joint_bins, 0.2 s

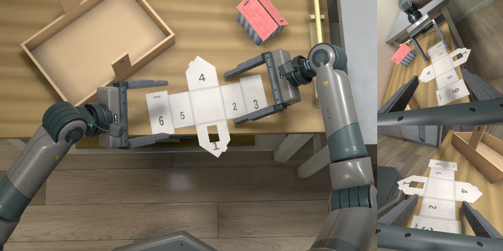R joints 14 33 -1 80 -98 94 -86, 543 -323 645, 6 76 -64, 100 -8 -1, 113. L joints 31 14 -49 104 -123 66 -58, 531 -133 737, 10 -76 -64, -89 22 -40, 113. Torso joints 636. Camera 194 -102 1893, 24 -7 -97, -26 -97 1

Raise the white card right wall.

128 128 127 126 128 127 126 225 128 128 128 128 128 128 128 225 128
